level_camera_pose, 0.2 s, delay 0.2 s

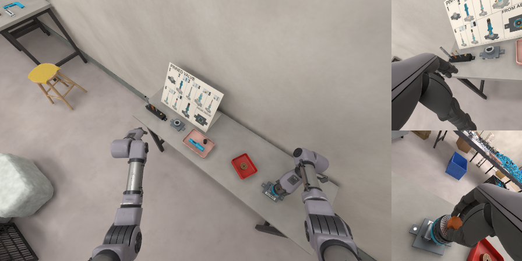R 446 898 122, 1 100 0, -74 1 -67, 22, tips 15 28 124, 22 65 125, 5 65 125, -11 40 63, -27 38 57. L -276 817 339, 0 100 0, 4 0 -100, 96, tips 15 12 123, 26 -105 124, 5 -106 125, -16 -106 122, -40 -102 103. Base. Camera 1034, 0 89 45, 100 0 0
R611725281501600500426501433022t500500500i500500500m500500500r500500500l500500500 L431704335500600500504500400096t500500500i500500500m500500500r500500500l500500500 B500500500

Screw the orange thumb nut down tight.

R611725280500600500402500518007t503524491i499489496m500488495r500500495l500500498
